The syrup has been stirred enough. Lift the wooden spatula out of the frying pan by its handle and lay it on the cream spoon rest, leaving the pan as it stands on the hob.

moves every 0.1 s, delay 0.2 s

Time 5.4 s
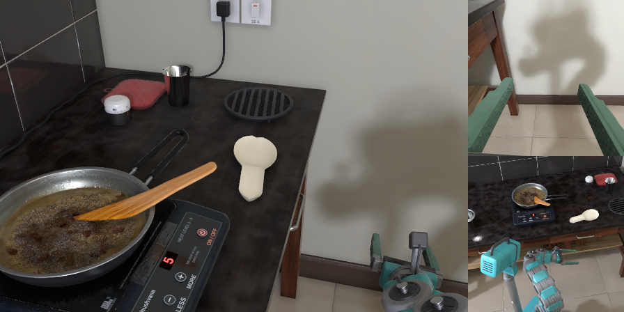C533 R574660425523529593596510473080e609610345

hold
R501497501
R501491501e500491500
R500483500e499482500
R500478500e500478500
R501474501e503478501
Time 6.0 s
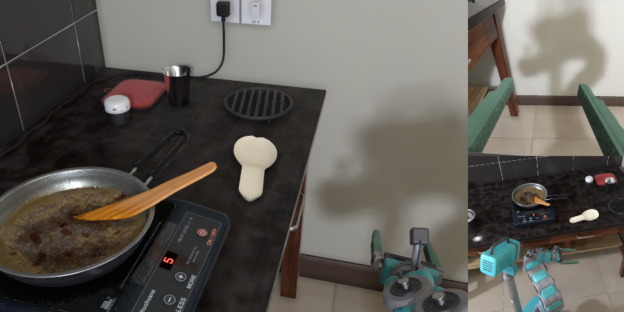C533 R574656425523529593596510473080e609606345

R501476501e502479500
R500480501e500480499
R500481501e499480500
R501480500e500480500
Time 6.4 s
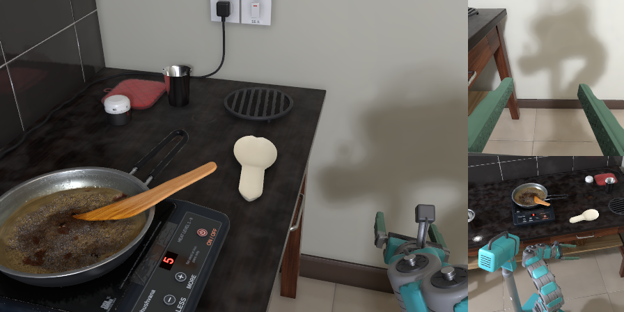C533 R574645425523529593596510473080e610597346

R501482500e499481499
R500489501e497484499
hold
hold
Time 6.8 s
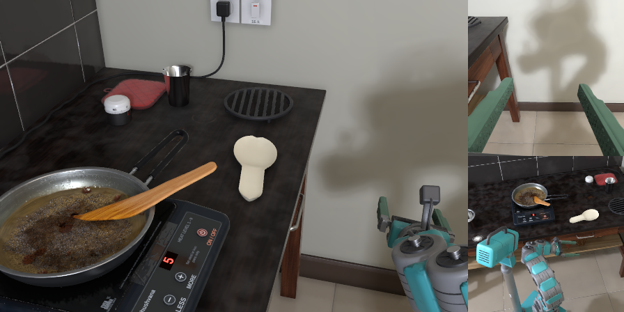C533 R574638425523529593596510473080e609589345

hold
hold
hold
R495496500501500512500
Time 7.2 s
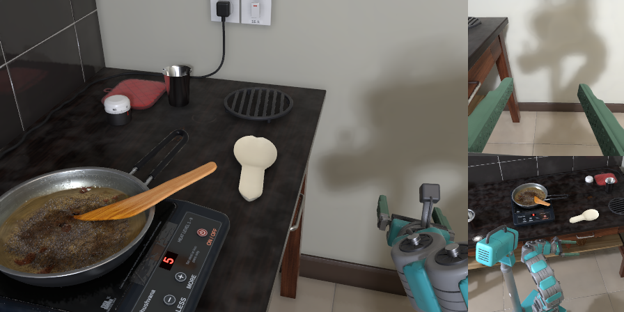C533 R574638425523529593596510473080e609588345

R489493500502500525500
R483490501502499536500
R478488502502499545500
R476486501500500550500
